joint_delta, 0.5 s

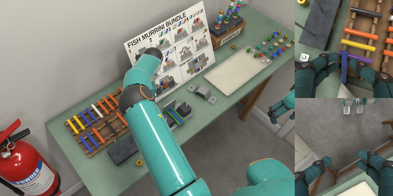R joints 87 64 -60 124 99 -95 -11, 362 -158 166, 0 0 -100, 0 100 0, 50, tips 0 -34 146, 12 33 147, -12 33 147. L joints 102 46 -117 58 -63 87 68, 522 329 53, -32 25 -91, 70 71 -5, 19, tips 0 19 145, 12 -18 147, -12 -17 146. Torso joints 480. Base. Camera -33 358 933, 57 -6 -82, -11 -99 0

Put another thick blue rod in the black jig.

R500500500500500500500501t500500500i500500500m500500500 L492502500507495481511501t500500500i500500500m500500500
